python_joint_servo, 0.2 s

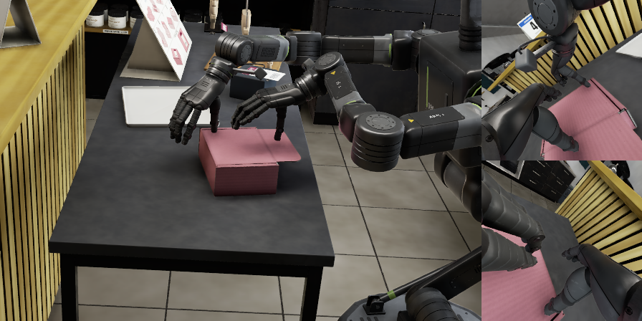R joints 93 20 -73 66 74 -60 1, 686 -43 891, 10 1 -99, 73 68 8, 96, tips 14 -14 122, 21 104 125, 4 106 126, -12 107 122, -28 103 103. L joints 95 17 -82 110 30 -98 86, 553 -7 919, 34 2 -94, -94 -4 -34, 96, tips 15 10 123, 21 -105 125, 4 -106 125, -12 -107 122, -28 -103 103. Torso joints 181. Base. Camera 921 1582 1614, -19 -88 -43, -98 17 7
right.servo_j([1.628, 0.352, -1.267, 1.158, 1.290, -1.045, 0.014])
right.gripper.move(0.096)
right.move_thumb(0.014, -0.014, 0.122)
right.move_index(0.021, 0.104, 0.125)
right.move_middle(0.004, 0.106, 0.126)
right.move_ring(-0.012, 0.107, 0.122)
right.move_little(-0.028, 0.103, 0.103)
left.servo_j([1.653, 0.298, -1.430, 1.913, 0.525, -1.714, 1.501])
left.gripper.move(0.096)
left.move_thumb(0.015, 0.010, 0.123)
left.move_index(0.021, -0.105, 0.125)
left.move_middle(0.004, -0.106, 0.125)
left.move_ring(-0.012, -0.107, 0.122)
left.move_little(-0.028, -0.103, 0.103)
torso.move(0.181)
base.move(0.000, 0.000, 0.000)

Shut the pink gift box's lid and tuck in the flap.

right.servo_j([1.624, 0.359, -1.285, 1.162, 1.294, -1.025, 0.017])
right.move_thumb(0.015, -0.012, 0.123)
right.move_index(0.021, 0.106, 0.124)
right.move_ring(-0.012, 0.107, 0.121)
right.move_little(-0.028, 0.104, 0.102)
left.servo_j([1.651, 0.296, -1.425, 1.938, 0.571, -1.743, 1.516])
left.move_thumb(0.015, 0.012, 0.123)
left.move_index(0.021, -0.106, 0.125)
left.move_little(-0.028, -0.104, 0.103)
